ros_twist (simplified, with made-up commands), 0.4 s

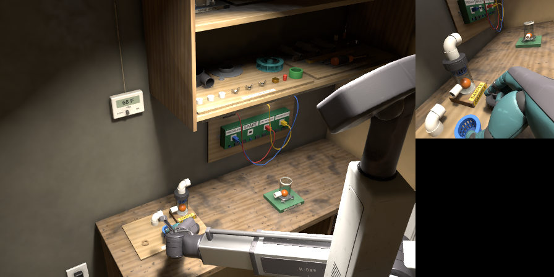R 523 536 75, 67 41 -62, 52 -85 0, 40, tips 15 7 122, 15 88 122, 6 36 87, -8 32 78, -18 32 71. Base. Camera -612 549 1160, 84 -10 -53, -11 -99 0

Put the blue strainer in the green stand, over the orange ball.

twist: {linear: {x: -0.012, y: 0.037, z: -0.013}, angular: {x: 0.00, y: 0.00, z: 0.04}}
gripper: {position: 0.040}
thumb: {thumb_x: 0.000, thumb_y: 0.000, thumb_z: 0.000}
index: {index_x: 0.000, index_y: 0.000, index_z: 0.000}
middle: {middle_x: 0.000, middle_y: 0.000, middle_z: 0.000}
ring: {ring_x: 0.000, ring_y: 0.000, ring_z: 0.000}
little: {little_x: 0.000, little_y: 0.000, little_z: 0.000}
cmd_vel: {linear: {x: 0.000, y: 0.000}, angular: {z: 0.000}}
